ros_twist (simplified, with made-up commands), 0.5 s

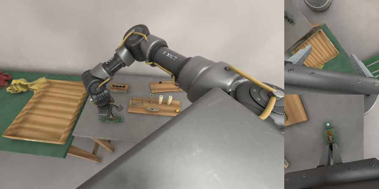R 456 -57 68, 0 0 -100, -76 65 0, 8. L 506 381 444, 0 0 -100, 0 100 0, 110. Head -35 55. Camera 109 -41 699, 47 -33 -82, -57 -82 0

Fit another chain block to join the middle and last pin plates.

right_twist: {linear: {x: 0.001, y: 0.000, z: -0.017}, angular: {x: 0.00, y: 0.00, z: 0.00}}
right_gripper: {position: 0.000}
left_twist: {linear: {x: 0.000, y: 0.000, z: 0.000}, angular: {x: 0.00, y: 0.00, z: 0.00}}
left_gripper: {position: 0.110}
head: {pan: 0.00, tilt: 0.00}
